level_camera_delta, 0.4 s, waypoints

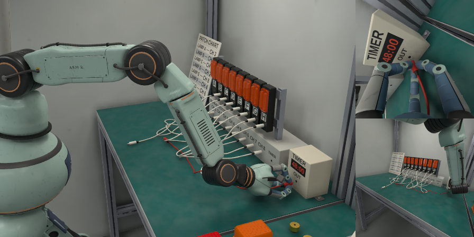R 314 651 992, 84 40 36, -36 92 -16, 6, tips 0 -13 142, 7 6 146, -9 5 146. Base. Camera 681, -1 40 92, 100 2 0

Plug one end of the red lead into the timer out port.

R484501494500500501513t500518489i472483475m530485476 B500500500
